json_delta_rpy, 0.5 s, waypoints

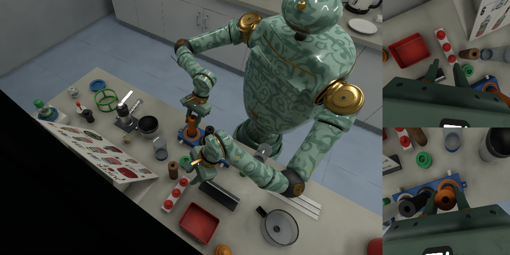R 456 -76 128, 32 14 -94, 39 -92 -1, 38. L 585 154 163, 37 -8 -93, -17 -99 2, 36. Base. Camera 743 398 898, -29 -48 -82, -88 48 3

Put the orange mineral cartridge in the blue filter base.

{"right": {"position": {"x": -1.3, "y": 0.1, "z": -13.5}, "rotation": {"roll": 0.0, "pitch": 0.6, "yaw": 0.0}, "grip": 0.25}, "left": {"position": {"x": -0.3, "y": -0.2, "z": 0.1}}, "base": {"forward": -0.1, "left": -0.1, "turn_left": 0.0}}
